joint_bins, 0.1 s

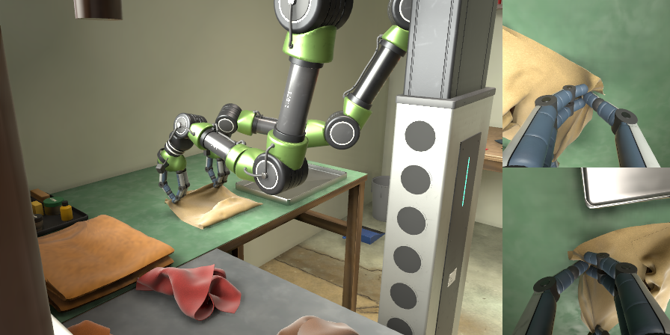R joints -33 21 80 -23 -67 -144, 579 59 47, 0 0 -100, -100 1 0, 0, tips 0 -6 146, 12 5 147, -12 5 147. L joints -1 7 99 -16 -69 -155, 572 240 48, 0 -1 -100, 92 39 0, 0, tips 0 4 145, 12 -6 147, -12 -7 147. Torso joints 602. Base. Camera -468 974 534, 66 -68 -30, -72 -69 -1

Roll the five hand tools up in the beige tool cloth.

128 128 128 128 128 128 0 128 128 128 128 128 128 128 128 128 128 128 128 128 128 128 0 128 128 128 128 128 128 128 128 128 128 128 128 128
